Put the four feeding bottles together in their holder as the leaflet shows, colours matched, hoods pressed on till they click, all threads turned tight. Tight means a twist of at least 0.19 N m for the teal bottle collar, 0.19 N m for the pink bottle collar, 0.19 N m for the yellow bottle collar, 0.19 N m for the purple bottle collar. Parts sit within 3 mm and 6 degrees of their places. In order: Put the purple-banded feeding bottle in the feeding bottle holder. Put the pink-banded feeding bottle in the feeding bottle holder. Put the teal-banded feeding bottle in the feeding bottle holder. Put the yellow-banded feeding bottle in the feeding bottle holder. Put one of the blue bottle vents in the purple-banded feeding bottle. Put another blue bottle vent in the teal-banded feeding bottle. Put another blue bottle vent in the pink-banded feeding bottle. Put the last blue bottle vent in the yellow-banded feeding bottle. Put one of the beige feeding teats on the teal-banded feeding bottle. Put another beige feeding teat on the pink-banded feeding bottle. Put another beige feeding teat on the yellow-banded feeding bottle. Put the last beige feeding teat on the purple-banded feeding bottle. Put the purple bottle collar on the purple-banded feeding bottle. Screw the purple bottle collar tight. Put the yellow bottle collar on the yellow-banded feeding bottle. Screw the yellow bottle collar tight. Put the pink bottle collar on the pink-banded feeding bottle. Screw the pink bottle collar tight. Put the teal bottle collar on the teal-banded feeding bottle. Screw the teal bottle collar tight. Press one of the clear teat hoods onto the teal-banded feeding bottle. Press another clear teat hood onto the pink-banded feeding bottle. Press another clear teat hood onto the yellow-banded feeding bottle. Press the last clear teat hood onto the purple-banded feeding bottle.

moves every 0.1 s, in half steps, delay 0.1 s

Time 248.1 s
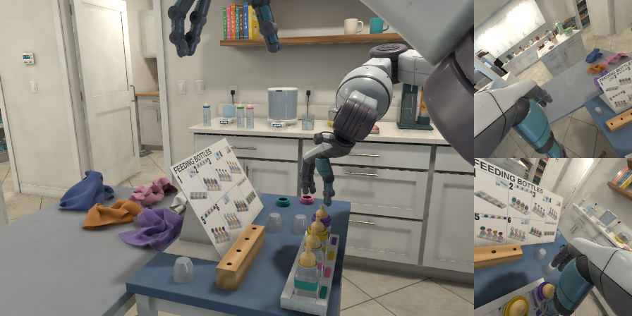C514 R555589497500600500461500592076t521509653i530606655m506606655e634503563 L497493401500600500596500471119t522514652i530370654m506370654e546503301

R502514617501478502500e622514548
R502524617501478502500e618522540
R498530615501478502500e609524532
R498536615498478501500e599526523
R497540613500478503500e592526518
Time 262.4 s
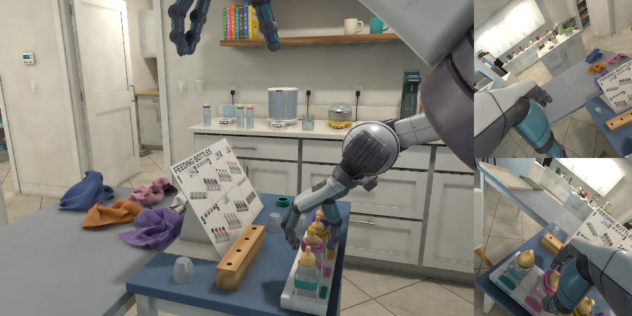C514 R544607453502600503400502502064t521515653i530599654m505599654e628560553 L497493401500600500596500471119t522514652i530370654m506370654e546503301

R503498500494402499500t500501500
R501498502494410499500
R501498502494416499500
R500498503494420499500e503450516
R500498503494424499500
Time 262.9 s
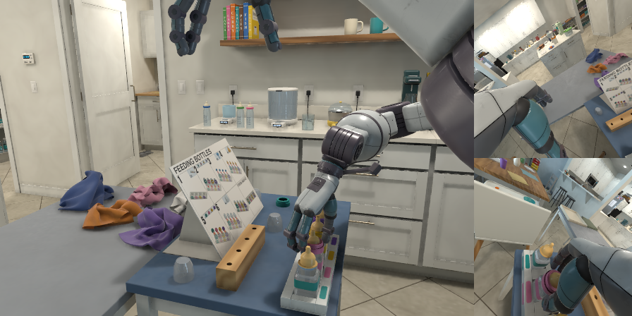C514 R545608453500600503428502430063t521516653i529599654m505600654e635548561 L497493401500600500596500471119t522514652i530370654m506370654e546503301

R500498503496426498500
R500500500496426498500e470490488
R498498501496422498500
R498498501499420498500e449492475
R498500501499410498500
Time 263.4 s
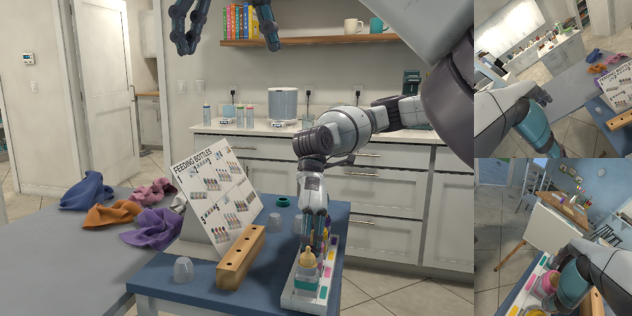C514 R545608454499600501487500401063t521516653i529599654m505600654e627545558 L497493401500600500596500471119t522514652i530370654m506370654e546503301

R498498501499402498500e421500451
R498502501500394497500
R496498501502388499500e403498429
R496500498500384497500
R496498498503384497500e404484421
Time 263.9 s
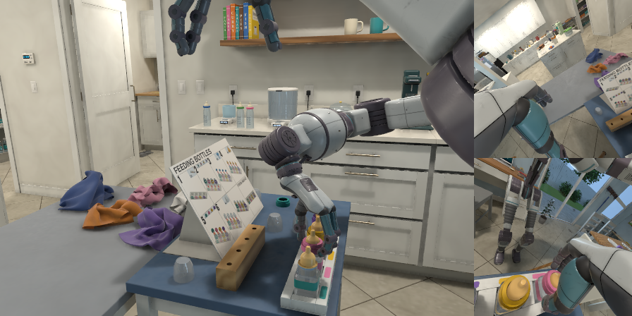C514 R545608455498600498571500430063t521516653i529599654m505600654e607545544 L497493401500600500596500471119t522514652i530370654m506370654e546503301

R497498500503384497500
R496496498504386499500e422464430
R497498497502402499500e432432442
R497498497503422500500e445404455
R498496501503452500500e465424469
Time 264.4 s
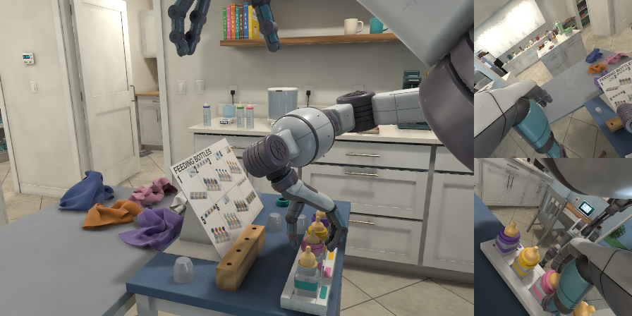C514 R544607454500600498599500515063t521516653i529599654m505600654e590533529 L497493401500600500596500471119t522514652i530370654m506370654e546503301

hold
R501502502502496499500
hold
hold
Rt500503500i500497500m500498500e496488498
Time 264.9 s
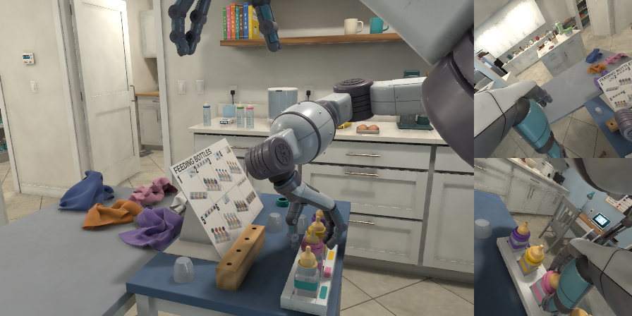C514 R544607455500600499598500520063t521516653i529599654m505600654e588529527 L497493401500600500596500471119t522514652i530370654m506370654e546503301

Rt500505500i500495500m500495500
Re496484498
R500500500t500504500i500495500m500495500
Rt500504500i500495500m500495500
Rt500504500i500495500m500495500
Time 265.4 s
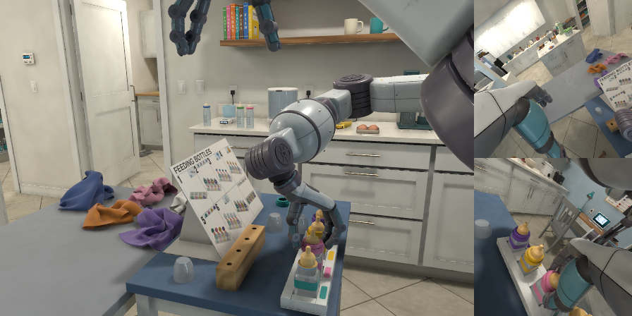C514 R544607455500600499598500520051t521521653i529593655m505593654e587526527 L497493401500600500596500471119t522514652i530370654m506370654e546503301

Rt500499500i500501500m500495500
R500502500500504500500t500504500i500498500m501500500
R502502499500522500500t501513498i500492499m500498499e506490508
R503502500500546500500t502522496i500486497m500495498
R503502500500574500500t502522495i500486497m500493498e532502539
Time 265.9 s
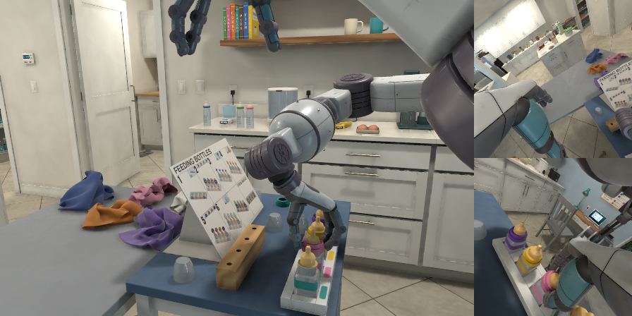C514 R545607454500600499600500505048t521523653i530591655m506592654e589525528 L497493401500600500596500471119t522514652i530370654m506370654e546503301

R504506502500594500500t502523495i500484497m500491498
R503502500500604500500
R504502499498606501500
R502502499498606501500t503523496
R502502499498608501500e586508574
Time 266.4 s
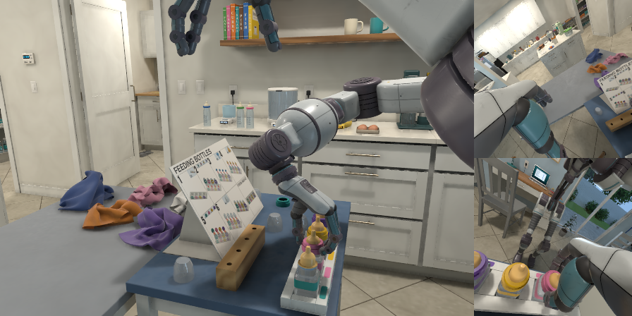C514 R545608454500600501568501427046t521524653i530590655m505590654e604530544 L497493401500600500596500471119t522514652i530370654m506370654e546503301

R500502497498608501500e585494570
R499502498497604503500e583484564
R500502500497594503500
R500502500497586503500e561472540
R499502498497578503500
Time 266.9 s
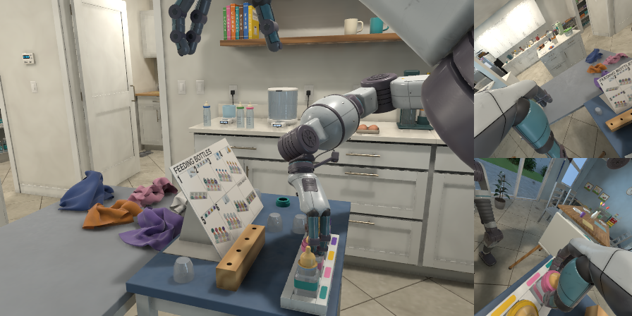C514 R545608454500600501489501401046t521523653i530590655m505590654e621525557 L497493401500600500596500471119t522514652i530370654m506370654e546503301

R499502498500568503500
R499504498500560503500e517460512
R497502500500558503500
R500502500500556500500
R500504500500556500500
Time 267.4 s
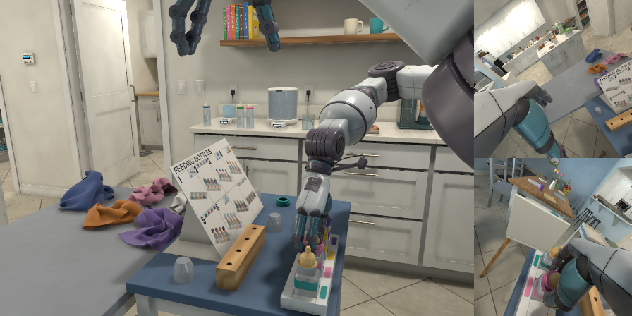C514 R545608453500600501439501421046t521523653i530590655m505590654e626518561 L497493401500600500596500471119t522514652i530370654m506370654e546503301

R497504500501556502500e508522504
R497502500501558502500
R497504500501568502500
R497504500501578502500e483548488
R496502501504588502500
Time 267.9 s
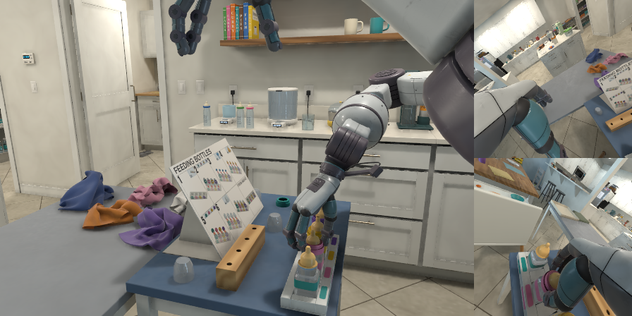C514 R545608453501600500406501466046t521523653i530590655m505590654e626526560 L497493401500600500596500471119t522514652i530370654m506370654e546503301

R496504501504596502500e442546460
R496504501503602500500
R497504503503604500500e414544433
R497504503504606499500
R497504503506606498500e409536417
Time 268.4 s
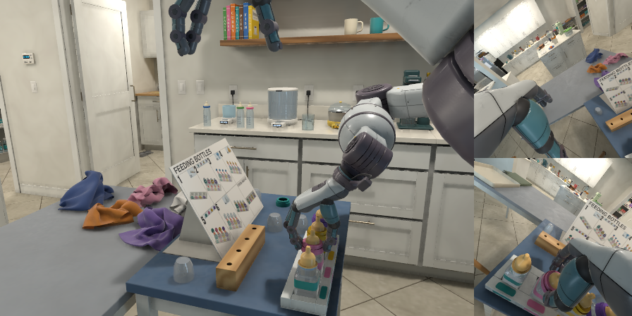C514 R544608453501600499413501550046t521523653i530590655m505590654e610538548 L497493401500600500596500471119t522514652i530370654m506370654e546503302

R498504501506598498500e411500420
R498502501506580498500e422466432
R501502502506556498500e444464450
R500502503504528499500
hold
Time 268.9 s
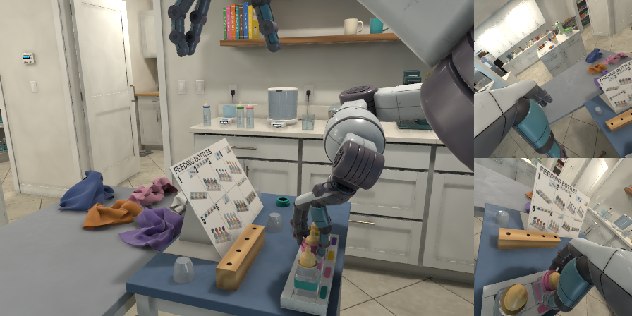C514 R544608454501600500457501590046t521523653i530590655m505590654e595535535 L496493401500600500596500471119t522514652i530370654m506370654e546503301

hold
hold
Rt502519497i499489498m501495499e495486497
R498500501t501507499i500496499m500498499e492478496
Rt500499500i500501500m500501500e495482497
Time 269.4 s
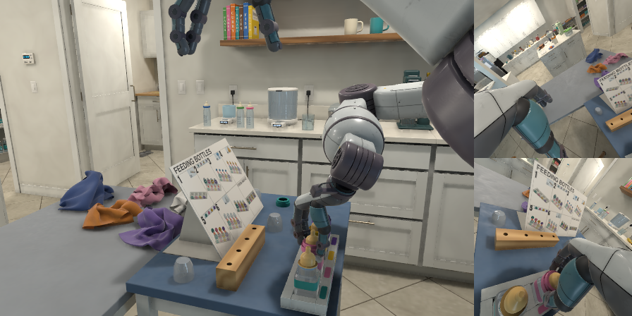C514 R544608454501600500457500590047t521523653i530590655m506590654e594532534 L497493401500600500596500471119t522514652i530370654m506370654e546503301

hold
Ri500501500m500501500
R502502499500496500500t501500500i500501500m500501500
R502500499500478500500t500498500i500503500m500503500
R500498497500452500500t500495500i500508500m500506500e521472529
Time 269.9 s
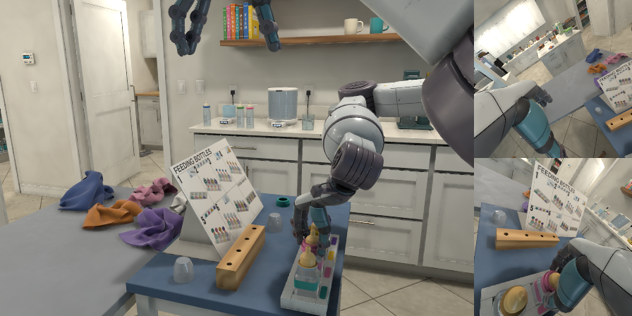C514 R544608454501600501449500586053t521520653i530593655m505593654e595531535 L496493401500600500596500471119t522514652i530370654m506370654e546503301

R503498497500424500500t500494500m500507500
R504498499500402500500t500497500e563452568
R506498501497392500500e583450577
R506498501496390501500
R503498500496390501500e595462572
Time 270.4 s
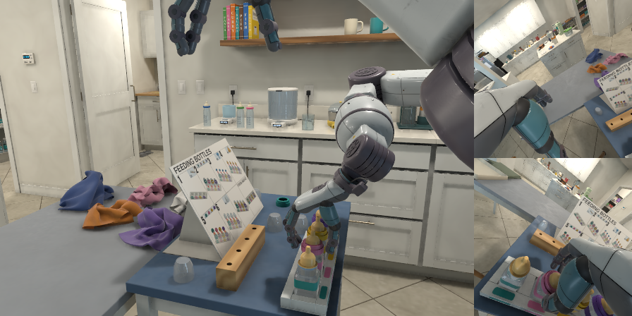C514 R544608453501600503403501526063t521516653i530600655m505599654e610520550 L497493401500600500596500471119t522514652i530370654m506370654e546503301

R504500502496392501500
R501498502494400499500e565452542
R504500502494412499500
R501496502494420499500e517430505
R501498502494430499500
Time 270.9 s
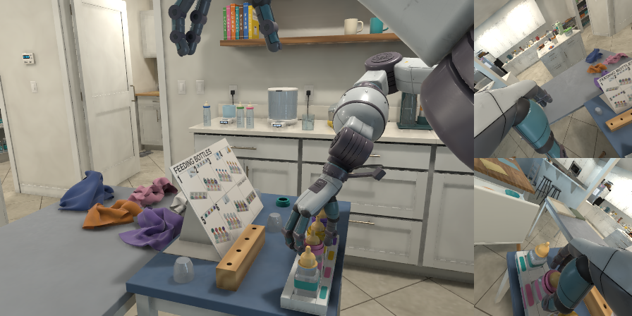C514 R546609453500600503416502446063t521516653i530600655m505599654e622508558 L497493401500600500596500471119t522514652i530370654m506370654e546503301

R497496503496446501500
R496498501497470500500
hold
hold
hold
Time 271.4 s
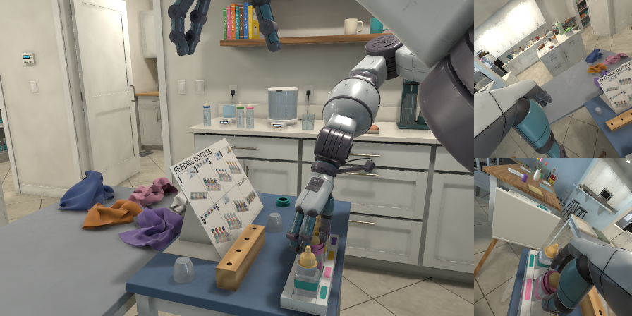C514 R545608454499600501432500426063t521516653i530600655m505599654e620498555 L497493401500600500596500471119t522514652i530370654m506370654e545503302

Rt500504500i500498500m500498500
R502502499t500507500i500495500m500495500e504510505
Re504512505
Rt500505500i500495500m500495500
Rt500504500i500495500m500495500
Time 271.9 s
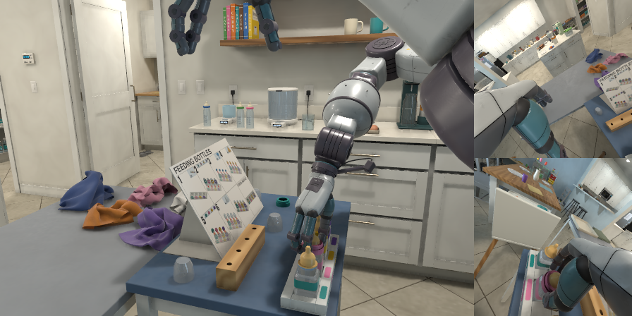C514 R545608454500600501432500427051t521522653i530594655m505593654e621500556 L497493401500600500596500471119t522514652i530370654m506370654e546503301

Rt500504500i500495500m500495500
Rt500499500i499500500m501500500
R500500500500504500500t500508498i499496499m501499499
R500502500500518500500t501517497i500491498m500496499e514540514
R499502498500536500500t502523495i500486497m500493498
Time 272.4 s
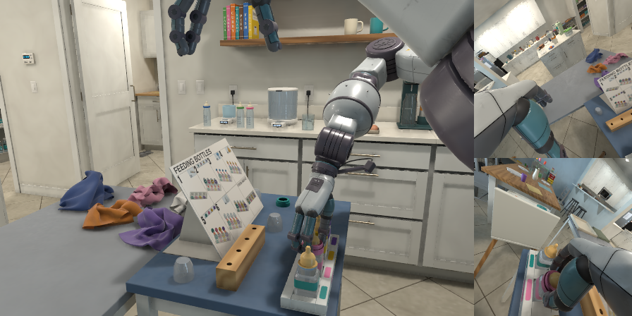C514 R545608453500600501426501432048t521524653i530592654m506592654e622503557 L496493401500600500596500471119t522514652i530370654m506370654e546503301

R497502500502556499500
R497502500501570502500t502522495i499485497m500491498
R494502499501580502500t502522496e485560494
R497502500501584502500
R496502501503586500500e447540466
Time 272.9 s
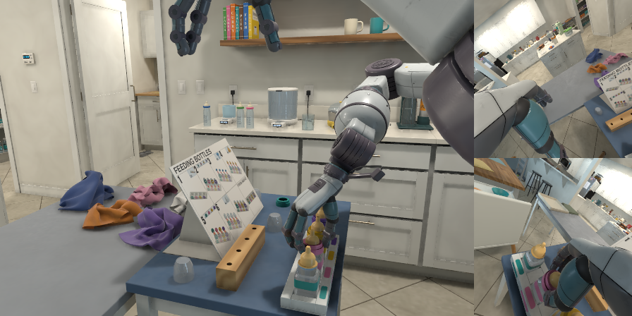C514 R544608453501600500402501482047t521524653i530591654m505591654e621518557 L497493401500600500596500471119t522514652i530370654m506370654e546503301

R496502501503588500500
R497502500504578502500e434526453
R497502500504562502500
R498502501504538499500
hold
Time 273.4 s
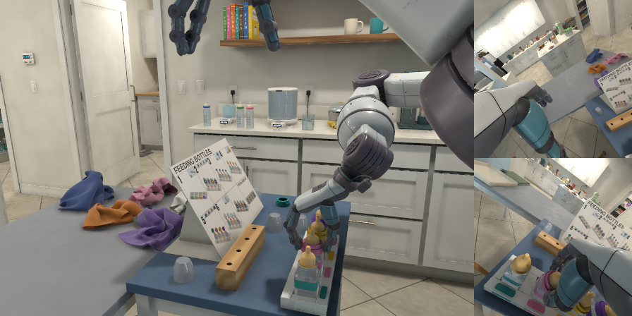C514 R544608453501600500409501540047t521524653i530591654m505591654e608525548 L497493401500600500596500471119t522514652i530370654m506370654e546503301

R498500501503504500500
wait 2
Rt501515498i500491499m500495499
Rt500504500i500498500m500499500
Rt500499500i500501500m500501500
hold
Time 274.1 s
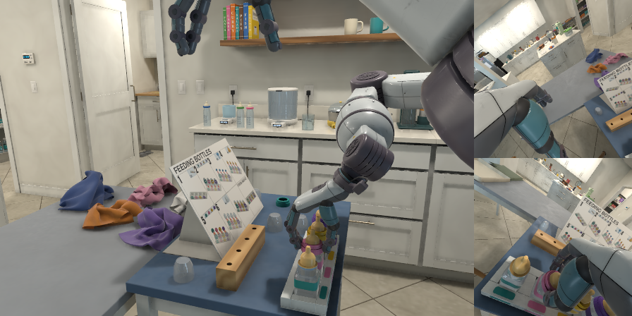C514 R544608453501600501409501542050t521521653i530592654m505592654e607525548 L497493401500600500596500471119t522514652i530370654m506370654e546503301

R500500500i500501500m500501500
R500500500500496500500t500500499i500501500m500501500
R502498499500476500500t500497500i500504500m500504500
R503498500500450500500t500493500i500508500m500507500e542476536
R506498501500420500500t500494500
R506498501497402500500t500497500i500503500e575456555
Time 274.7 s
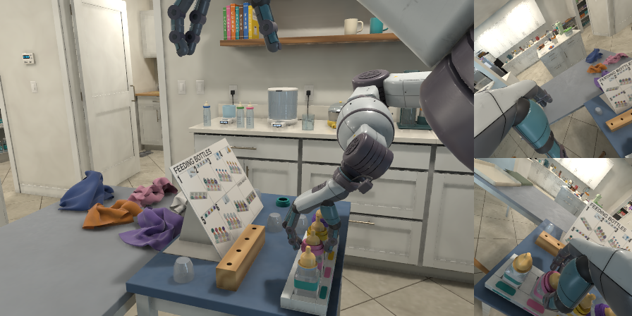C514 R544608453501600502402501520060t521517653i530598654m505598654e614522553 L496493401500600500596500471119t522514652i530370654m506370654e546503301

R504498502496400501500m501501500
R503498503496408501500e548448528
R501500502497420500500
R498498501497438500500
R500500500496452498500
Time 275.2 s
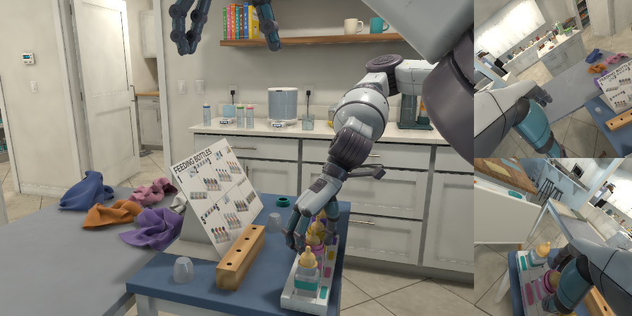C514 R545608454500600503417501445064t521516653i530599654m506600655e623509558 L497493401500600500596500471119t522514652i530370654m506370654e546503301

R501498502496456498500e490444488
R500498503497458500500e477424475
R498498501497460500500
R498500501499460498500e483484485
R496498501499458498500e501538507
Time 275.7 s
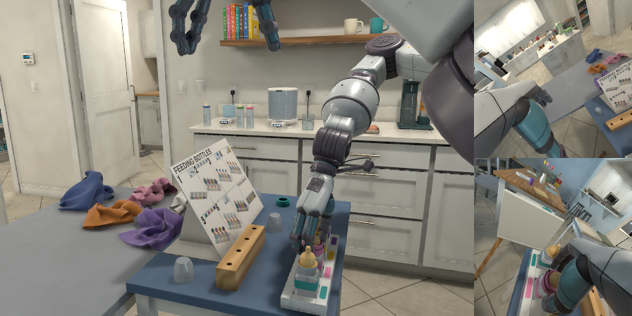C514 R545608454499600501446501416064t521516653i530599654m506600655e619496554 L497493401500600500596500471119t522514652i530370654m506370654e546503302

R501502502499458498500e510576518
R500498503500458500500e512584518
R503502503500458500500
R501500502499450498500
R498498501499436498500
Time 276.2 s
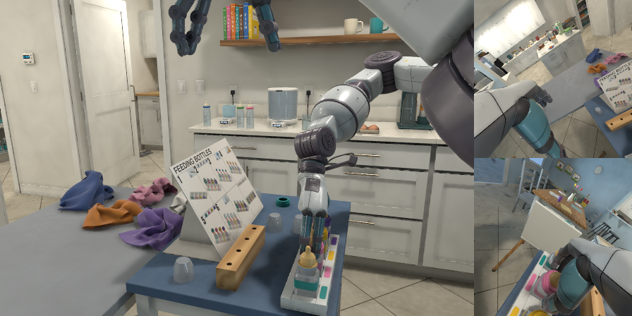C514 R545608454499600501477501403064t521516653i530599654m506600655e620514557 L497493401500600500596500471119t522514652i530370654m506370654e546503301

R498502501500424500500
R498502501502412499500e440532458
R498502501502398499500
R496500501502390499500e411510428
R496502501502388499500
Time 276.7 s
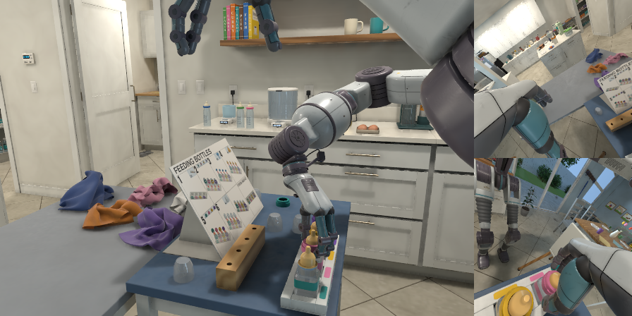C514 R545608455498600499550500413064t521516653i530599654m506600655e606523547 L497493401500600500596500471119t522514652i530370654m506370654e546503301

R496498501504400499500e422492427
R497500500504420499500
R497498500504452499500
R501502502504478499500
R500502503
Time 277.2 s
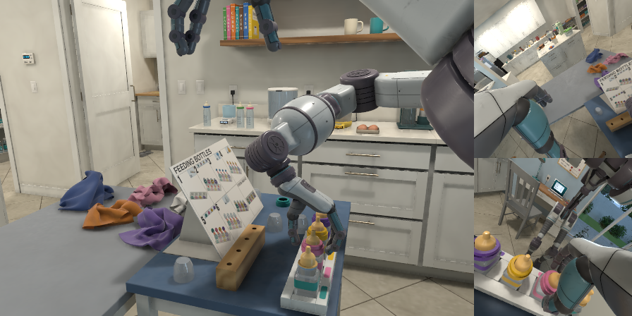C514 R545608454500600498593499464064t521516653i530599654m506600655e594523535 L497493401500600500596500471119t522514652i530370654m506370654e546503301

R498500501503500500500
hold
R500500500t500503500i500498500m500498500
R500502500t500506500i500495500m500495500
hold
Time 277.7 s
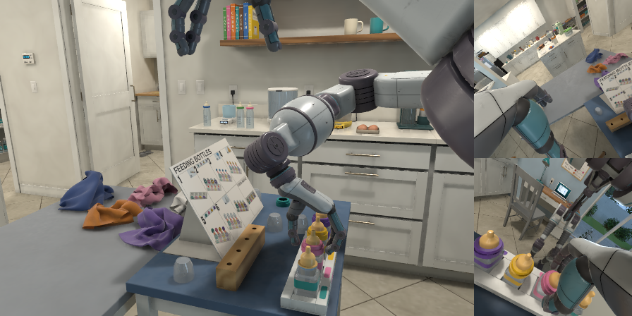C514 R545608455499600499594500465061t521517653i530598654m506599655e594523535 L497493401500600500596500471119t522514652i530370654m506370654e546503301

R500502500t500505500i500495500m500495500
Rt500504500i500495500m500495500
Ri500495500m500495500
Rt500499500i500499500m499500500
Rt501509499i500495499m500498499
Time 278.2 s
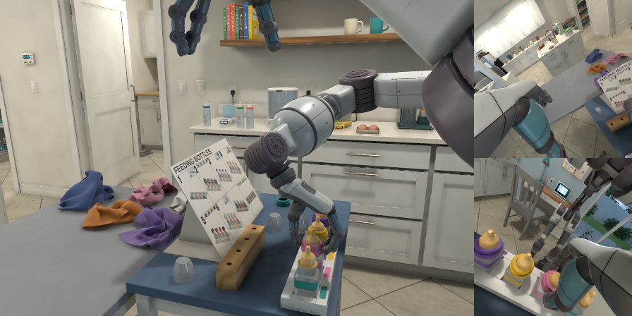C514 R545608455499600499593500464050t521522653i530592655m506592655e594523535 L497493401500600500596500471119t522514652i530370654m506370654e546503301

R500500500500508500500t502518497i500490498m500496498e503494503
R502502499500530500500t502523495i500487497m500493498e514496517
R503502497500556500500t502521496
R504502499500584500500t502522496i499485497m500491498e558506559
R504502499498604501500e575500570
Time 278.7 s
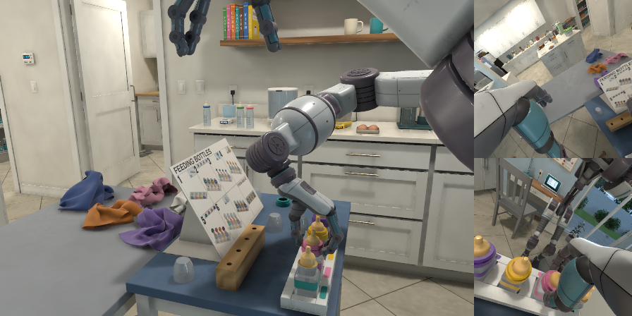C514 R545609454499600500581501441047t521524653i530591654m505591654e600523541 L496493401500600500596500471119t522514652i530370654m506370654e546503301

R503502497498614501500
R500502497498612501500m501493499e583484567
R500502497497602503500
R499502498497592503500e558462540
R499502498497580503500
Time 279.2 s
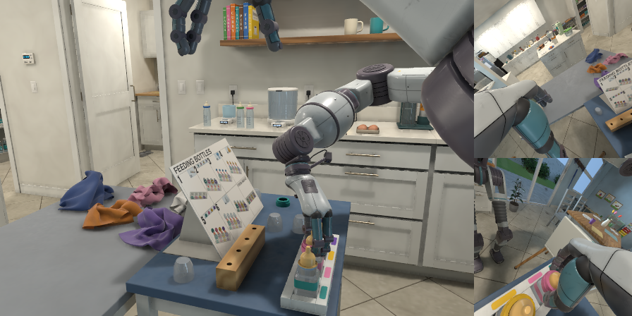C514 R545609454500600502502502400047t521524653i530590654m506591654e618517555 L497493401500600500596500471119t522514652i530370654m506370654e546503301

R499502498498564501500
R500502500498554501500e515452506
R499502498500548503500e510458502
R499502498500548503500
R499502498500548500500
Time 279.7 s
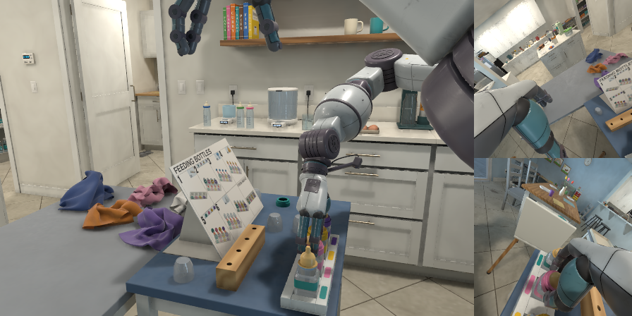C514 R545609453499600502447501415047t521524653i530590654m506591654e622506557 L497493401500600500596500471119t522514652i530370654m506370654e546503301

R500502500500548500500
R497502500500550500500
R497502500501550502500
R498504501501554502500
R497504500501566502500
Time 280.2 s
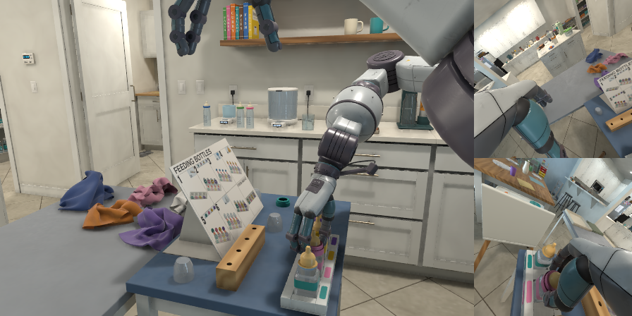C514 R545609453500600501419501441047t521524653i530590654m506591654e624514559 L497493401500600500596500471119t522514652i530370654m506370654e546503301

R496502501501578502500e482554491
R496502501503590500500
R496504501503602500500e435548455
R496504501503612500500
R497504503503616500500e407550424
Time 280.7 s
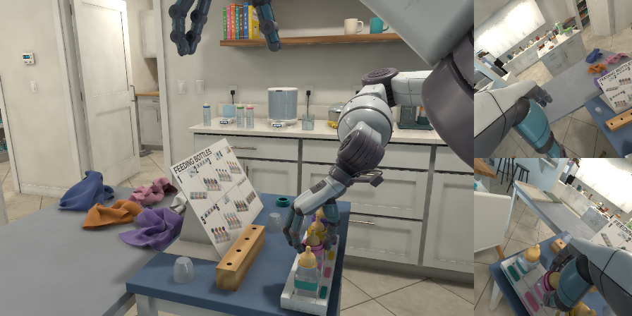C514 R544609453501600500401501513047t521524653i530590654m506591654e614527552 L497493401500600500596500471119t522514652i530370654m506370654e546503301

R497504503504616499500e405550415
R498504504506614498500
R500504503506604498500e424534420
R501504502506586498500e432488432
R500502503506556498500e448464449
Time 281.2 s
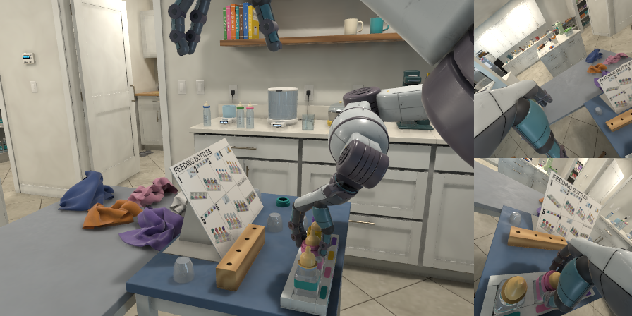C514 R544609453500600498454502589047t521524653i530590654m506591654e595535535 L497493401500600500596500471119t522514652i530370654m506370654e546503301

R500502503505528496500
hold
hold
hold
R501500502t502517497i500490498m500494498e496484498
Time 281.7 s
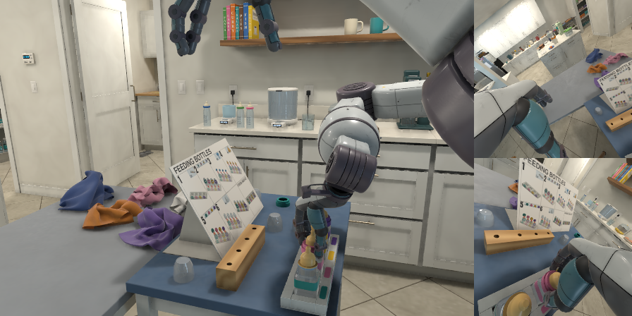C514 R544609454501600500471500596047t521523653i530590654m506591654e592533531 L497493401500600500596500471119t522514652i530370654m506370654e546503301

Rt501506499i500497499m500498499e493478495
Rt500499500i500501500m500501500
hold
Ri500501500m500501500
R500500500500496500500t500500499i500501500m500501500
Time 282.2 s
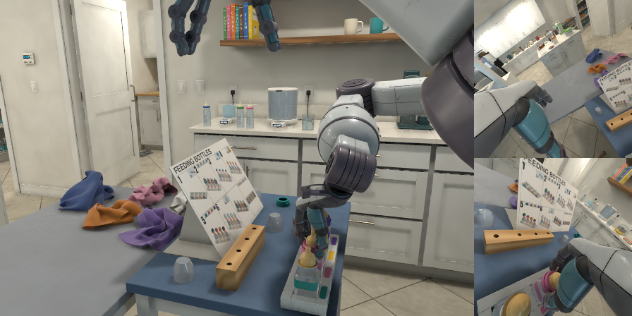C514 R544609454502600500471500596051t521521653i530592654m506592654e591530531 L497493401500600500596500471119t522514652i530370654m506370654e546503301

R500500500500478500500t500498500i500503500m500503500
R502498499500454500500t500494500i500507500m500507500e516468523
R503498497500428500500t501493500m500507500
R503498497498410501500t501496500e548450556
R504500499497400500500t501500500
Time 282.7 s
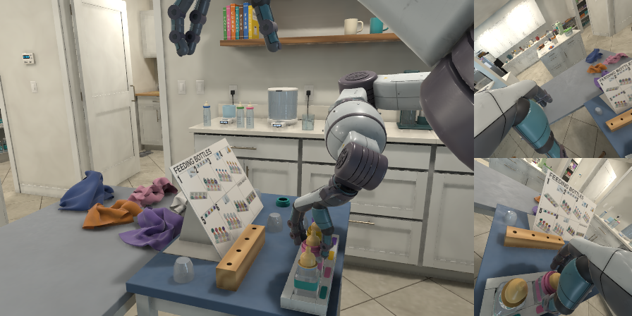C514 R544609453502600502432500573064t521515653i530599654m506599654e597522538 L496493401500600500596500471119t522514652i530370654m506370654e546503301

R504498499497400500500e576456575
R504498499497414500500
R503498500497434503500e559476547
R503500500496462501500
R500498500
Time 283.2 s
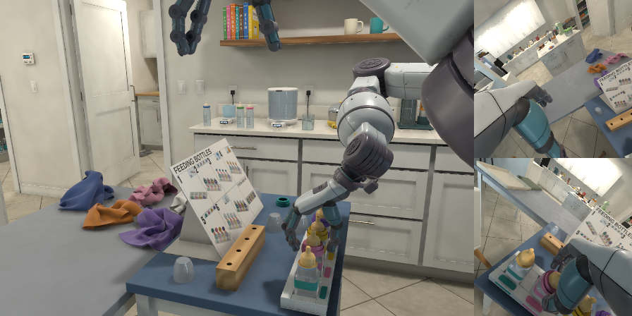C514 R545609453500600502401500516063t522516653i530599654m506600654e611515550 L497493401500600500596500471119t522514652i530370654m506370654e546503301

hold
R498500501500500500500
hold
R500500500
Rt500504500i499497500m500496500
R500502500t500506500i499495500m500495500
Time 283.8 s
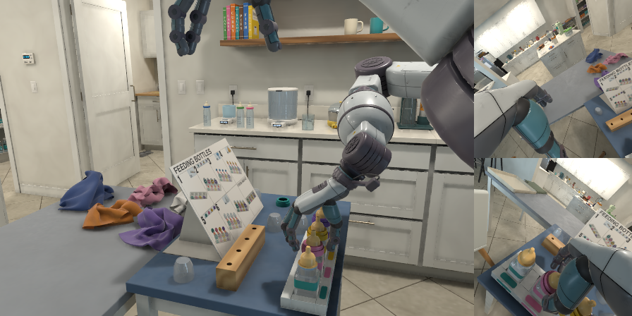C514 R544609453501600502401500515062t522517653i530599654m506599654e611515551 L497493401500600500596500471119t522514652i530370654m506370654e546503301

Rm500495500
R500502500t500504500i500496500m500495500
Rt500504500i500496500m500495500
Ri500496500m500495500
Rt500502500i500499500m500499500
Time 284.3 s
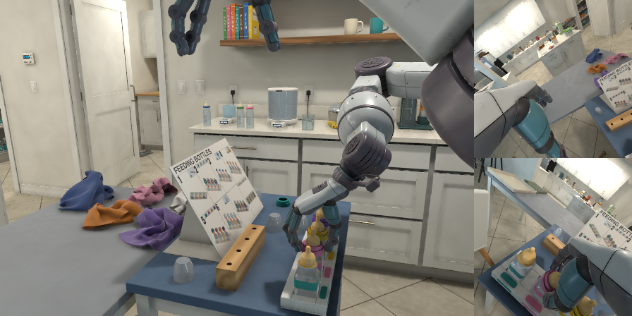C514 R544609453501600502401500515050t522522653i529592654m506592655e611515551 L497493401500600500596500471119t522514652i530370654m506370654e546503301

Rt500511499i500494499m500497499
R500502500500508500500t501520496i500489498m500495498
R497502500500524500500t501522496i500487498m500493498
R496502501500536500500t502522496i500485498m500491498
R496502501500540500500e467514473
R497502503500540500500
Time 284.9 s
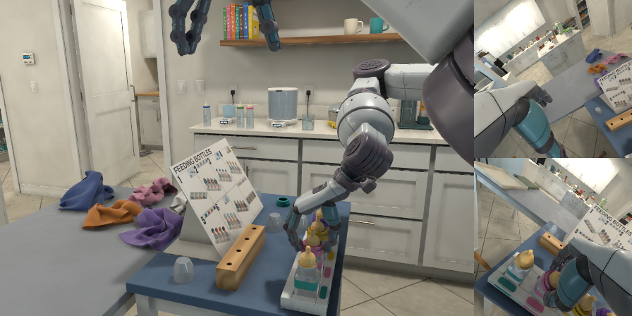C514 R544609453501600501405501532047t521524653i530591655m506592654e607518548 L497493401500600500596500471119t522514652i530370654m506370654e546503301

R497502503503540500500t503523495i499487497
R498502504503540500500e466514471
R498502504502540499500
R498502504502536499500t506523495
R500502503503526500500
